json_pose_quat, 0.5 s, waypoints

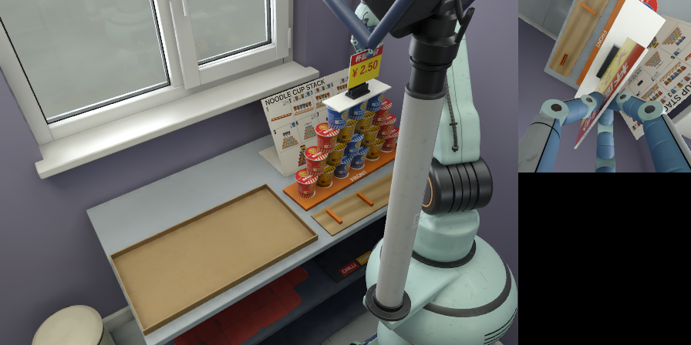R 498 -247 473, -4 -1 -100, 100 5 -4, 0, tips 0 -10 147, 6 5 146, -6 5 146. Base. Camera -333 659 1014, 65 -39 -65, -55 -84 -4
{"arm": {"position": [0.498, -0.247, 0.473], "rotation": [0.011, -0.690, -0.723, 0.021], "gripper": 0.000, "thumb": [0.000, -0.010, 0.147], "index": [0.006, 0.005, 0.146], "middle": [-0.006, 0.005, 0.146]}, "base": [0.000, 0.000, 0.000]}

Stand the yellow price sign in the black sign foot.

{"arm": {"position": [0.506, -0.237, 0.471], "rotation": [0.011, -0.689, -0.724, 0.019], "thumb": [0.000, 0.001, 0.142], "index": [-0.005, -0.003, 0.139], "middle": [0.006, -0.004, 0.138]}}
